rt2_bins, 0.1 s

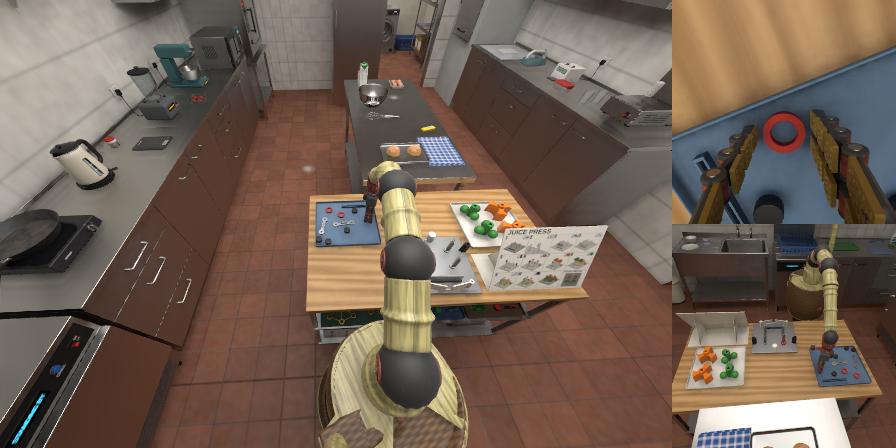R 713 -354 846, 0 0 -100, -75 66 0, 53. Base. Camera 50 155 1792, 57 -26 -78, -42 -91 0

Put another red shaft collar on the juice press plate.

0 128 128 128 128 127 128 230 128 128 128
